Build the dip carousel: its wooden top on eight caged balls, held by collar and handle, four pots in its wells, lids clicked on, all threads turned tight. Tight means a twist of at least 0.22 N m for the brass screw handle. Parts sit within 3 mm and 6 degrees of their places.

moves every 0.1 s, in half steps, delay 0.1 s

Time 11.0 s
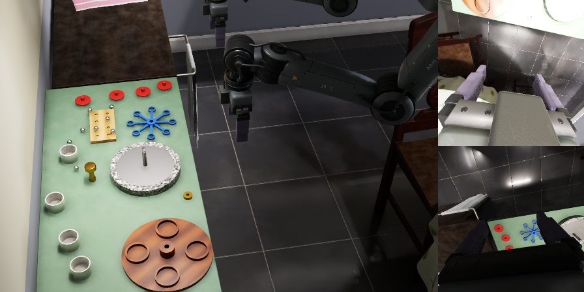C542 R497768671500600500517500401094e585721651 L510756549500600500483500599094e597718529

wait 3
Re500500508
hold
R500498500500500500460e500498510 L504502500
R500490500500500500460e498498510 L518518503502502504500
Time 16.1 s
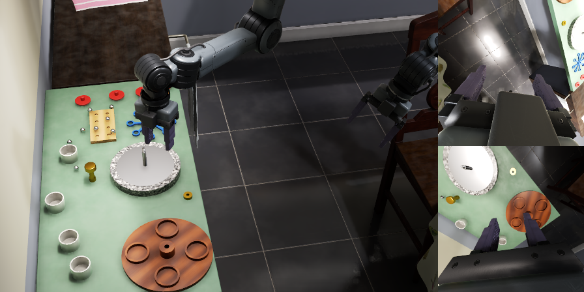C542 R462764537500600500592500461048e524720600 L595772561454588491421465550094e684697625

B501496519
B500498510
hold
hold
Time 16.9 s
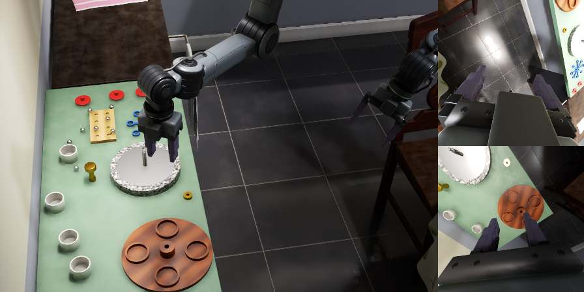C542 R464764530500600500594500466048e523721597 L596772561455589488419465546094e682697628

E456485
E423474
E393465
E373458
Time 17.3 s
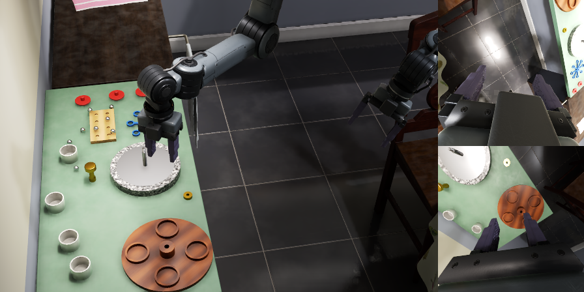C542 R464764530500600500594500466048e523721597 L596772561455589488419465546094e682697628

E366456
E373458
E394465
E426475
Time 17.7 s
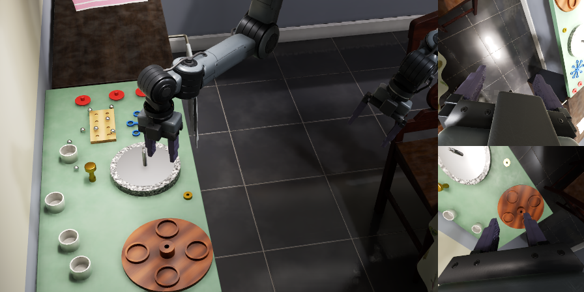C542 R464764530500600500594500466048e523721597 L596772561455589488419465546094e682697628

hold
hold
hold
hold
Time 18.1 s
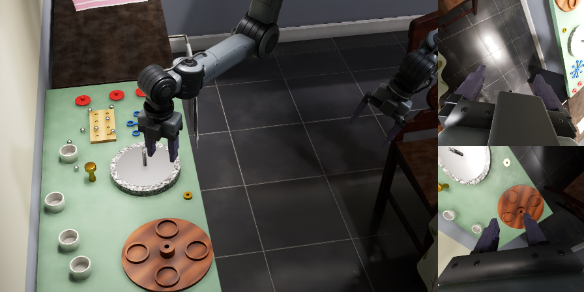C542 R464764530500600500594500466048e523721597 L596772561455589488419465546094e682697628

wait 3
R496498500
R483494492494506501500
R454484481485514506500
R421472471477522512500
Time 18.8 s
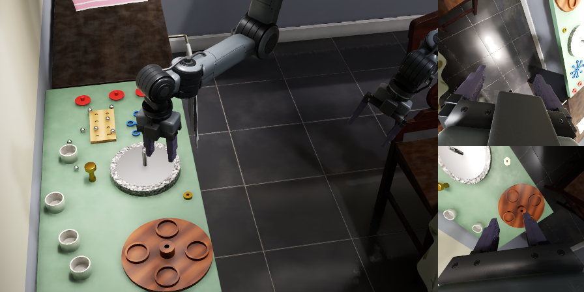C542 R462763529499600498593500464048e523720596 L596772561455589488419465546094e682697628

R389460470468534517500
R367452480464544518500e478476439
R355448499465552522500e475466429
R357454523471558523500e478460427
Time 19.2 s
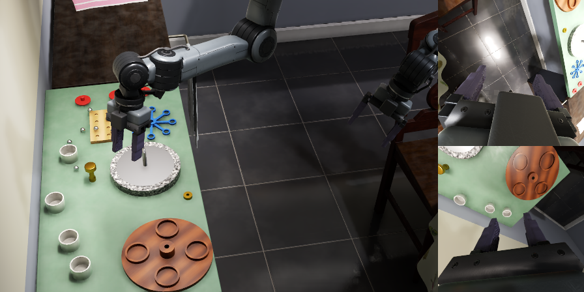C542 R439755524486596477582498442048e519717586 L596772561455589488419465546094e682697628

R374470549480564518500e478454425
R406492567489564509500e480450425
R448512571498560500500e481448430
R491530563505552488500e484446438
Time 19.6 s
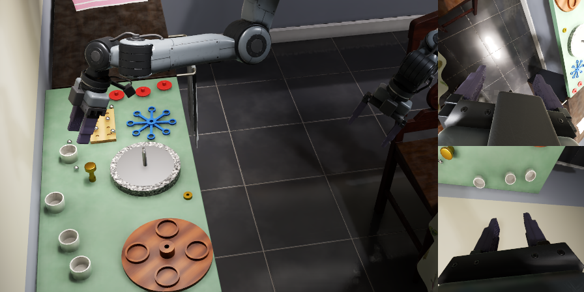C542 R410749535461589475542494410048e513703565 L595772561455588488419465546094e682697628

R525538549510544481500e488446444
R547536531510534477500e489450453
R555530516511522475500e492458463
R548520507508514479500e491468475
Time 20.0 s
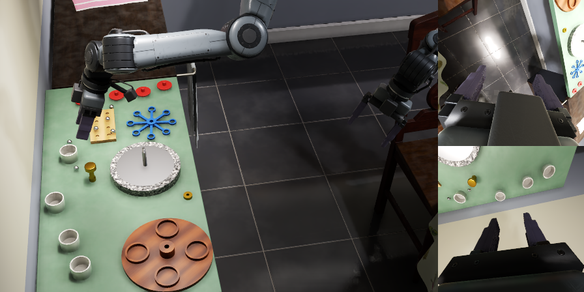C542 R415755544467594490515495401048e512695557 L596772561455589488419465546094e682697628

R532512503505506486500e494480485
hold
R504500500
hold
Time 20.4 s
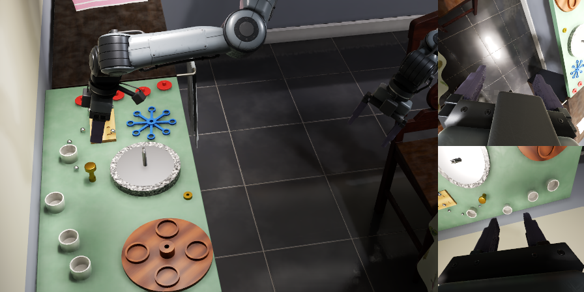C542 R422758545477597496509498400048e511691553 L596772561455589488419465546094e682697628

hold
hold
R489492509502502502500
R464472538503508506500e482490502
R433442583504514515500e464478502
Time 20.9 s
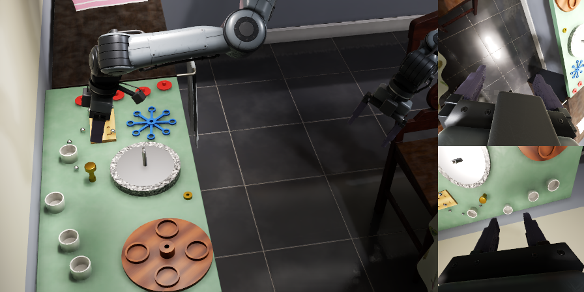C542 R420757547476597497508499400048e509690553 L596772561455589488419465546094e682697628

R411414633508522519500e449468505
R410394682514530522500e432458511
R432384728518538518500e424448516
R470394744515544512500e417434521
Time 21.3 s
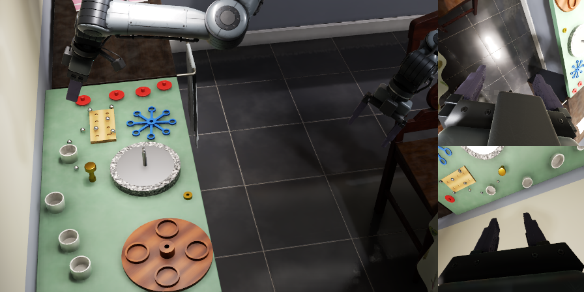C542 R403740574464593508492505400048e500684554 L596772561455589488419465546094e682697628

R509426720504544502500e419420524
R547466680495540493500e425412526
R579500647488538485500e430410533
R602526615482534478500e437414540
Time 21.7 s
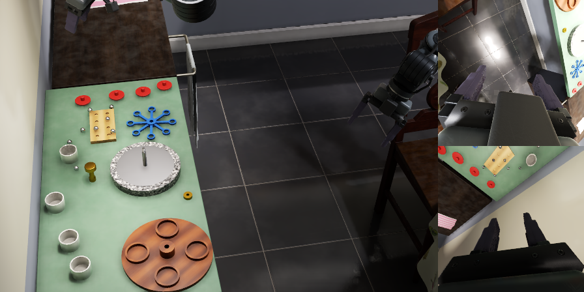C542 R404723622466591522461508408048e482667560 L595772561455588488419465546094e682697628

R616544579478530476500e447422543
R618552541477524473500e457432544
R609550512476518475500e468444539
R591542492478512480500e476458534
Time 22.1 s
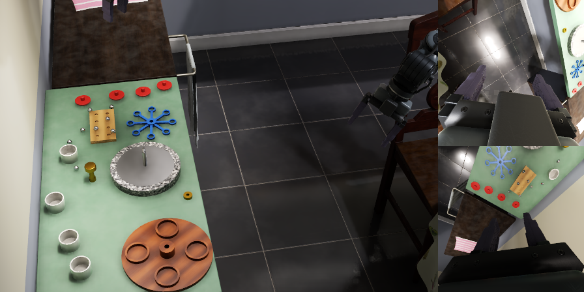C542 R428732641487598512442503419048e470650569 L596772561455589488419465546094e682697628

R566532485484506484500e483470526
R537516490491504489500
R515506496
hold
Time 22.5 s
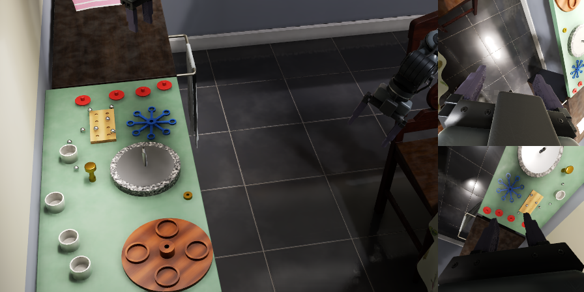C542 R443739639499600500437500423048e466643575 L596772561455589488419465546094e682698628

hold
hold
L500502500
R500506500 L500508500
R500516500e500514502 L500514500e500514500
